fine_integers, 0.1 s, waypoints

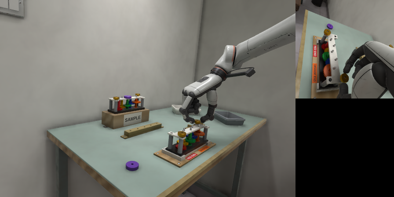R 531 220 873, 0 0 -100, -10 100 0, 14, tips 22 41 154, 28 91 156, 9 63 101, -14 59 91, -30 58 82. Base. Camera -83 515 1065, 97 -16 -17, -15 -99 7
53146,21994,87314,-1513,31374,48,1436,2191,4113,15388,2800,9072,15628,905,6287,10126,-1421,5884,9084,-3037,5765,8213,0,0,0

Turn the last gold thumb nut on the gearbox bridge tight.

53138,22019,87329,-1375,31378,61,75,1040,5117,15285,3832,8099,15535,902,6287,10137,-1433,5881,8998,-3050,5773,8133,48,5,-3
